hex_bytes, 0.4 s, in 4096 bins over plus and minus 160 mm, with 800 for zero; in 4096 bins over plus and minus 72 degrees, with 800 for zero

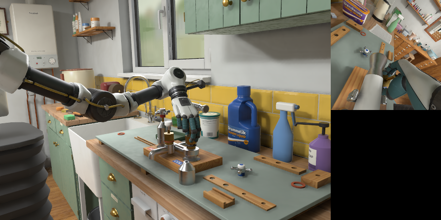R 76 266 940, 0 100 0, 32 0 -95, 33, tips 15 22 125, 24 70 126, 6 70 125, -10 40 66, -21 39 60. Base. Camera 416, -1 18 98, 100 4 0

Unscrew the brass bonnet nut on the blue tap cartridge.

7FF806800800800800D718218E87B97F57A07DD7FA7AF7DD8008007E57FD8017D9800800800
